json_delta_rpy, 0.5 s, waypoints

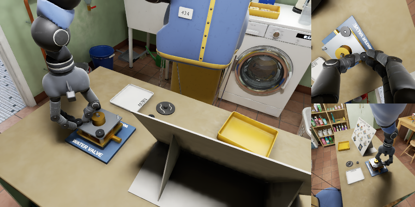R 758 -203 96, 0 0 -100, 70 -72 0, 16, tips 0 -20 177, 15 18 178, -15 19 178. Camera 1090 161 552, -71 -25 -66, -36 93 3

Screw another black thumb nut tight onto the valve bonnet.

{"arm": {"position": {"x": 1.1, "y": 1.4, "z": -2.3}, "rotation": {"roll": 0.0, "pitch": 0.1, "yaw": -25.1}, "grip": 0.00, "thumb": {"thumb_x": 0.0, "thumb_y": 10.7, "thumb_z": -4.1}, "index": {"index_x": 0.0, "index_y": -8.1, "index_z": -3.4}, "middle": {"middle_x": 0.0, "middle_y": -10.3, "middle_z": -3.6}}}
